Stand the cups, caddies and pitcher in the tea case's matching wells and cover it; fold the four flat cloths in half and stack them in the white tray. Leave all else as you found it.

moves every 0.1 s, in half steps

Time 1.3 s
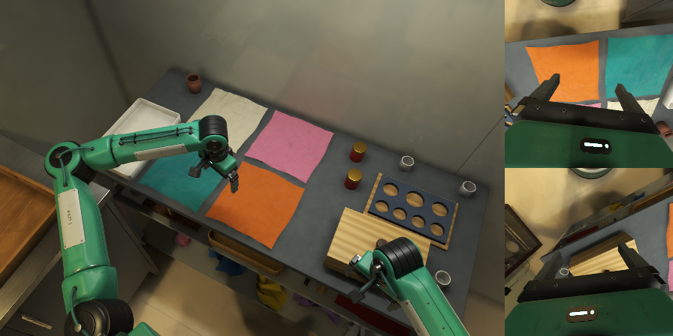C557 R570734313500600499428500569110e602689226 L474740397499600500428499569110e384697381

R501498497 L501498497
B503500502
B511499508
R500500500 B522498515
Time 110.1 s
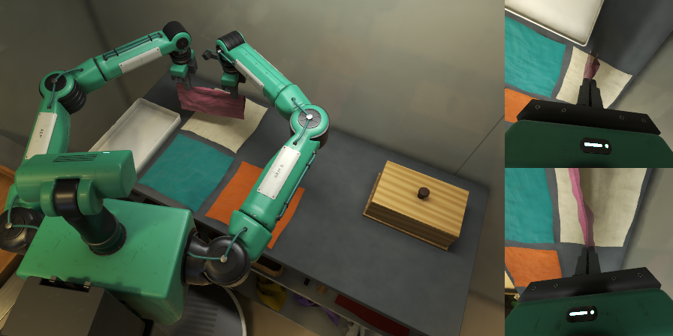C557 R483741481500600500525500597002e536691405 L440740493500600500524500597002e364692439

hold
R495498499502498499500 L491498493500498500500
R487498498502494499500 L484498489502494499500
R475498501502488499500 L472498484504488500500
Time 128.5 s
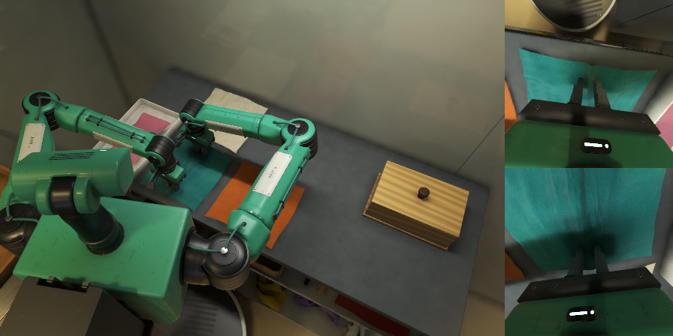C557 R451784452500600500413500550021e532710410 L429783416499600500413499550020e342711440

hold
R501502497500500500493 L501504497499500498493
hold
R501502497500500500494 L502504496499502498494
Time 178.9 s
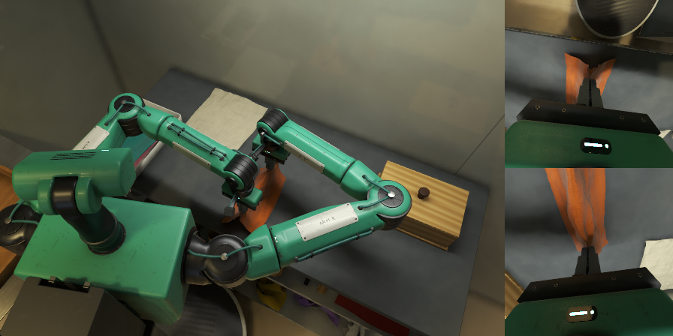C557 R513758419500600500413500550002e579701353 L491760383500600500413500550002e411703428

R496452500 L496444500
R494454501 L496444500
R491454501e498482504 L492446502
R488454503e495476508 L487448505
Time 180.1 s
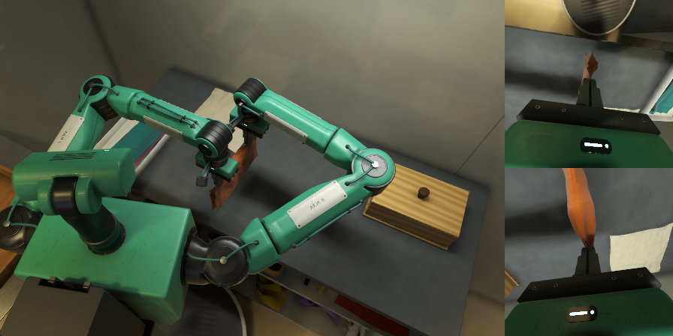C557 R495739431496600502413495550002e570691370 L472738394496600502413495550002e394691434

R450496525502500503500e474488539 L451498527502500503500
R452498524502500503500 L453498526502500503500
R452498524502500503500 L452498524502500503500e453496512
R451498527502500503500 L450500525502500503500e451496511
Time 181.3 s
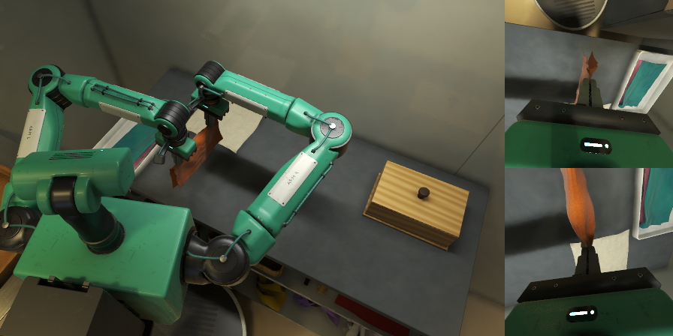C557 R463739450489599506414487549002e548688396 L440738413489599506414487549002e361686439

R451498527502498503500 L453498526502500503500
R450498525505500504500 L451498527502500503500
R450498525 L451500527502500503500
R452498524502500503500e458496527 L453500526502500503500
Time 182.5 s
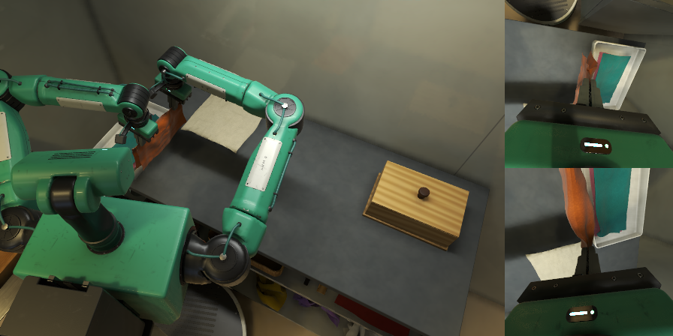C557 R430739469481598510415479548002e521689413 L408738432481598510415478548002e328684432

R452498524505500504500 L453498526505500504500
R452498524503500505500 L453498526
R453498526503500505500 L453500526502500503500
R453498526 L453500526503500505500
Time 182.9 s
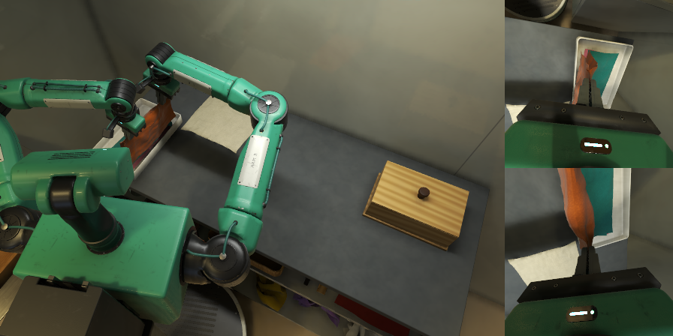C557 R419739475478597512416475548002e510690416 L397739438478597512416475548002e318686428

R454498525502500503500 L454498525503500505500
R456498524503500505500 L456498524502500503500e465502481
R461498521 L459498522502500503500
R466498518502500503500 L466498518502500503500
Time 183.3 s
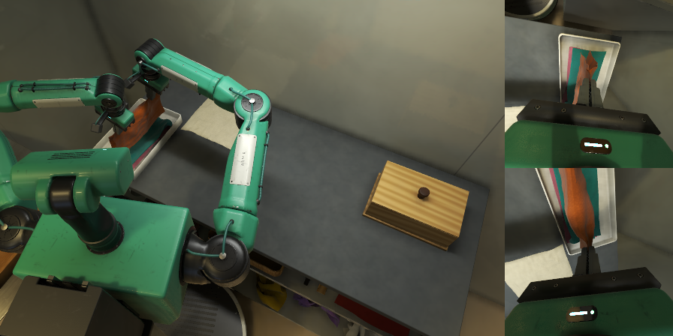C557 R409739481476596513416472547002e500691419 L387739444476596514416472548002e310687424

R473498514 L474498515502500503500
R481498511 L479498512
R487498505503500501500 L487498505
R494498501 L494496501
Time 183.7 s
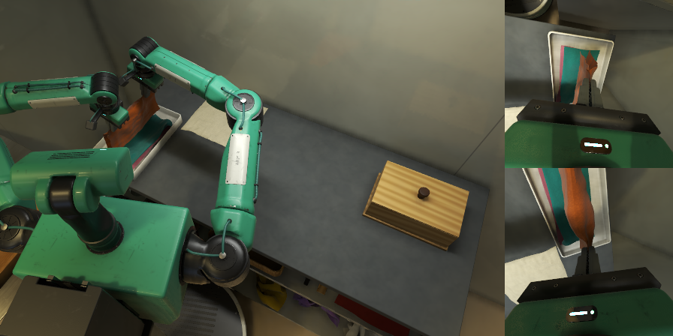C557 R405739483475596514417471547002e494692420 L383739446475596514417471547002e306688422

hold
R502498499
hold
hold
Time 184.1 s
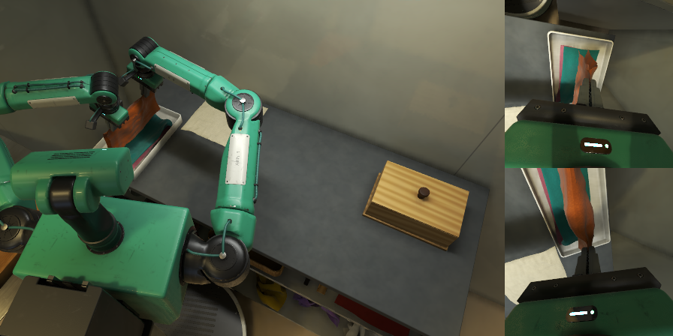C557 R405740483475596514417471547002e494692420 L383739446475596514417471547002e306688422

hold
hold
R504496495 L502498496
L504498495
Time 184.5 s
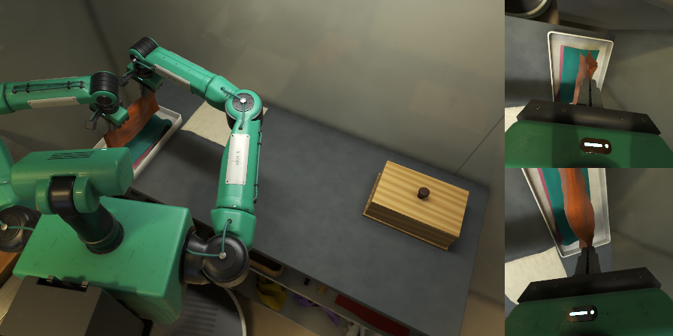C557 R405739483475596514417471547002e494692420 L383739446475596514417471547002e306688422

R505498497 L505498497
hold
hold
hold
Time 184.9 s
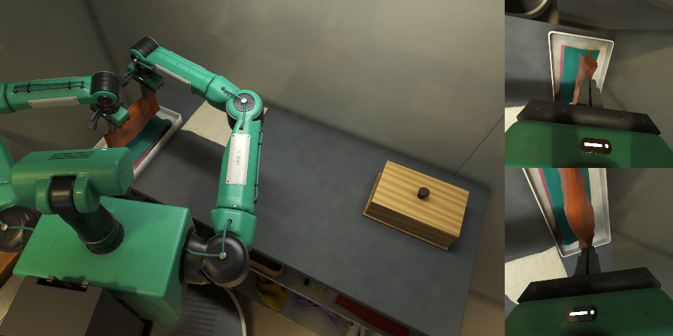C557 R405739483475596514417471547002e495692420 L383739446475596514417471547002e306687422

hold
hold
hold
R497498499501500502500 L497500499501500502500
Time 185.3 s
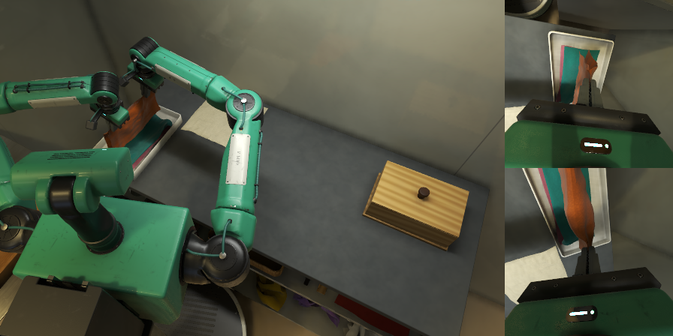C557 R405739483475596514417471547002e495692420 L383739446475596514417471547002e306687422

R490500503 L490502503
R480504510502500503500 L482504509502500503500
R470508513503500505500 L471508515503500505500
R466512518504502507500 L465510519504500507500
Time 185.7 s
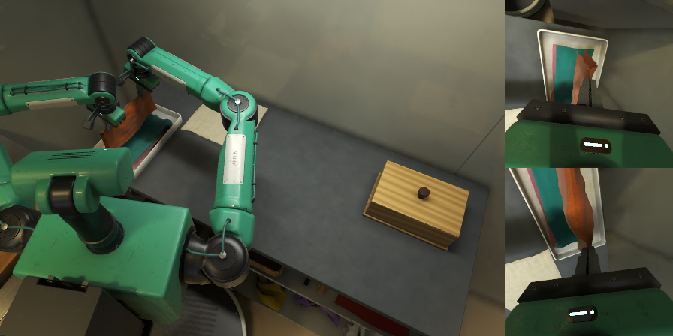C557 R400741486472595516417468546002e490694420 L378740449472595516418468547002e304689421

R461512521504500507500 L461512521504500507500
R459512522504500507500 L461512521506500506500
R460512519504500507500 L461514521506500506500e480508486
R464516517505500509500 L464518517505500509500e484504489
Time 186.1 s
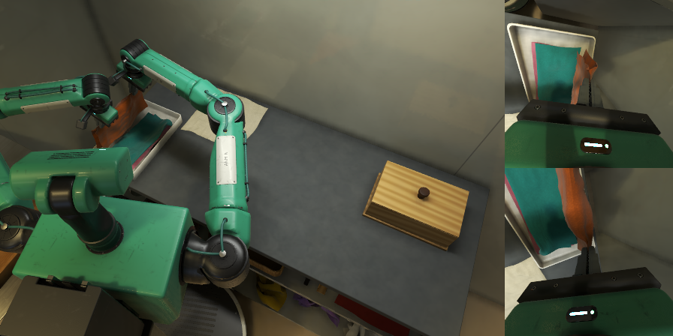C557 R391745491467593518419463546002e482697421 L369744454467593519419462545002e299691418

R468522517505500509500 L466522518505500509500
R473526514505500509500 L473524514504500507500
R477524509504500507500 L480524510504500507500
R487516505 L487518505
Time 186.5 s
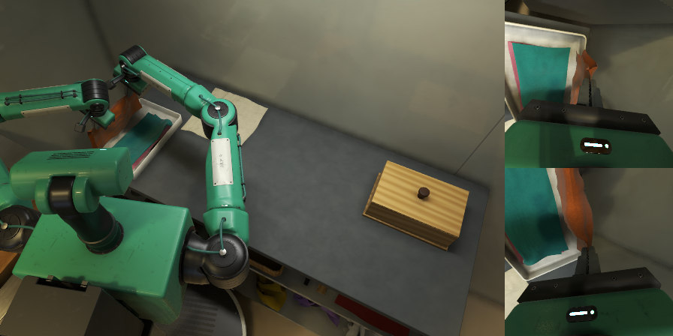C557 R385750495462590521421457545002e477702421 L363750457462590521422457544002e296693416

R495508503504500502500 L494510501
R501506497 L501504497501500502500
R508506493 L507504496
R511506491 L512506493
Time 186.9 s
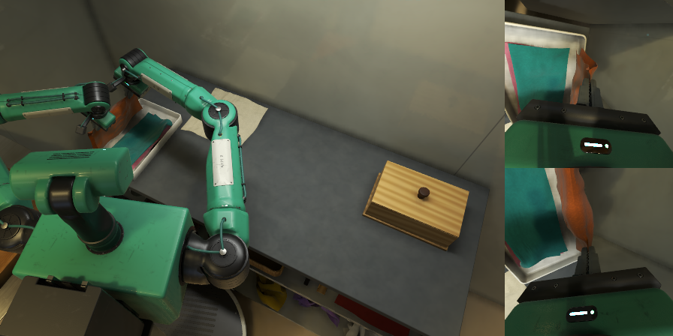C557 R385752494462590522422456544002e477704421 L363751457462590522422456544002e296694416

R515510491 L514510492
R519514489 L517514490
R521516488498500501500 L521516488
R521516488 L522516487
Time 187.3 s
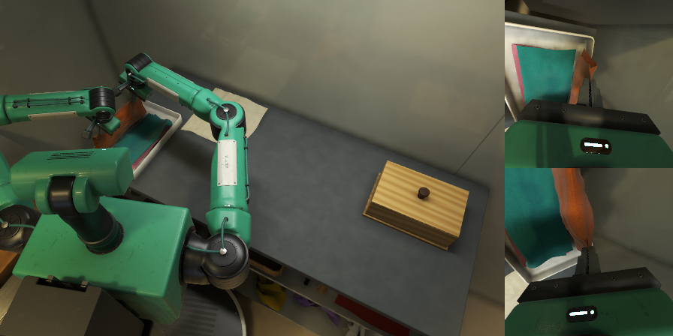C557 R389756492462590521422456544002e482705422 L367755455462590522422456544002e299695419

R521516488 L520518486499500498500
R521516488499500498500 L518518487
R520518486 L521518488499500498500
R520518486499500498500 L521518488499500498500
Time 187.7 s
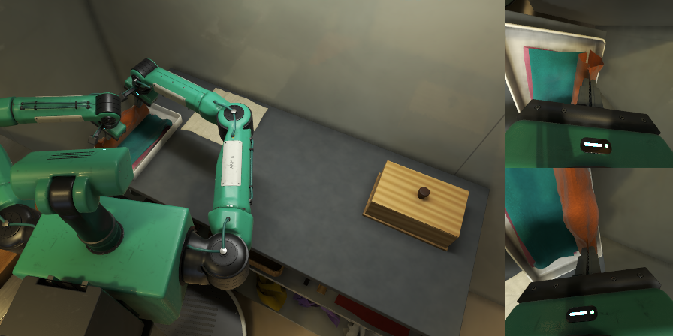C557 R393760490462590521421457544002e487707422 L371760453463590521421457544002e302697421

R523520488499500498500 L521518488499500498500
R521518488499500498500e514504501 L521518488
R521516488499500498500 L520518486499500498500
R520514486499500498500 L520518486
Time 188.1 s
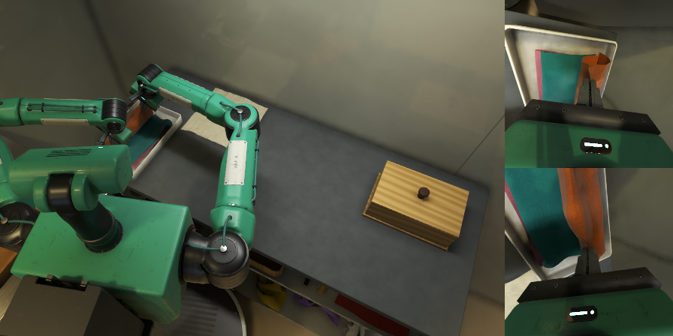C557 R397765488464591520421459545002e492707422 L375764451464591520421459545002e305698424

R520518486499500498500 L521518488499500498500
R521514488499500498500 L521516488499500498500
R521514488499500498500 L521516488499500498500
R521514488499500498500 L521516488499500498500
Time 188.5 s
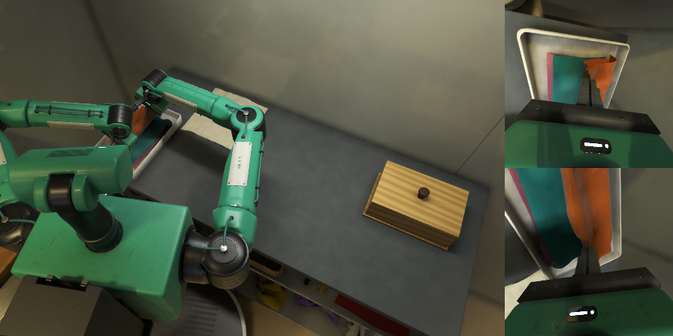C557 R401769485465592519420460545002e496709421 L379768448465592519420460545002e308701426

R522514487499500498500 L522516487498500497500
R521512485499500498500 L522516487
R522512487498500497500 L521514488501500497500
R522514487 L522514487
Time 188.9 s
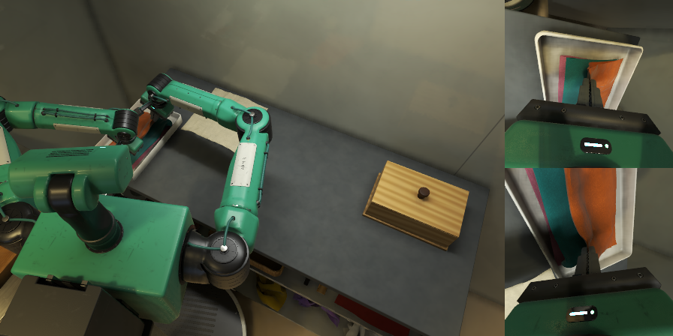C557 R406772483467593518419462546002e501710421 L384772446467592519419462545002e311703428

R522514487 L524516486499500498500
R521510488 L521514488
R517508490 L515510491
R511504491 L511506491
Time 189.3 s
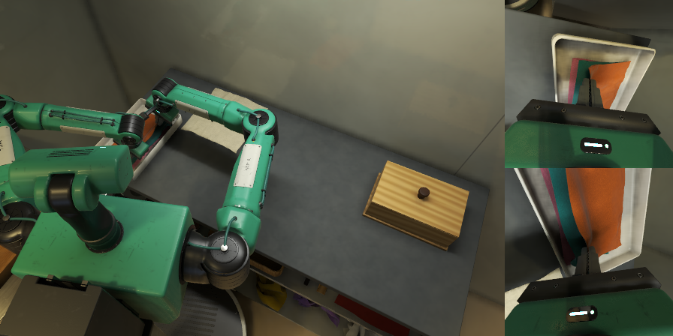C557 R410775481467593518419462546002e505711420 L388776444467593518419463546002e315706430

R506500494 L508502493
hold
R503498498
hold
